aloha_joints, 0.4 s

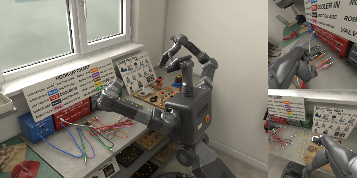R joints 144 72 -88 101 -58 95 -121, 396 -281 331, -27 55 -79, 94 -3 -34, 96, tips 15 -12 123, 21 106 124, 4 106 125, -13 107 122, -28 104 102. L joints 124 33 -112 98 -104 102 -36, 570 230 109, 23 -3 -97, -17 -99 -1, 7, tips 18 -31 106, 18 -64 108, 7 -43 74, -10 -41 66, -22 -39 60. Torso joints 168. Base. Camera -436 1108 974, 56 -68 -47, -77 -64 2
[2.164, 0.573, -1.947, 1.718, -1.823, 1.779, -0.623, 0.08, 0.018, -0.031, 0.106, 0.018, -0.064, 0.108, 0.007, -0.043, 0.074, -0.010, -0.041, 0.066, -0.022, -0.039, 0.060, 2.505, 1.250, -1.537, 1.762, -1.013, 1.664, -2.114, 1.00, 0.015, -0.012, 0.123, 0.021, 0.106, 0.124, 0.004, 0.106, 0.125, -0.013, 0.107, 0.122, -0.028, 0.104, 0.102, 0.168, 0.000, 0.000, 0.000]

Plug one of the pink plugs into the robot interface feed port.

[2.045, 0.497, -2.027, 1.658, -1.945, 1.735, -0.560, 0.06, 0.018, -0.032, 0.106, 0.018, -0.063, 0.107, 0.006, -0.043, 0.075, -0.010, -0.040, 0.066, -0.021, -0.039, 0.060, 2.505, 1.250, -1.537, 1.762, -1.013, 1.664, -2.113, 1.00, 0.015, -0.012, 0.123, 0.021, 0.106, 0.124, 0.004, 0.106, 0.125, -0.013, 0.107, 0.122, -0.028, 0.104, 0.102, 0.168, 0.000, 0.000, 0.000]
